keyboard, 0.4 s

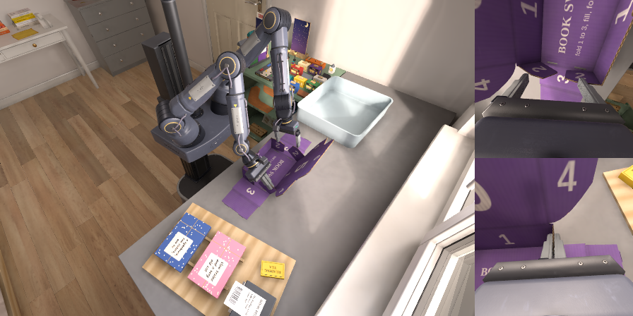R 102 881 545, 54 73 -43, -62 0 -78, 2. L 207 852 777, 20 97 -16, -76 25 59, 101. Base. Camera 953, -4 78 63, 100 5 0

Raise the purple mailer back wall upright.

R> x2 L> d1 f3 s2 i2 e1 j2 z5
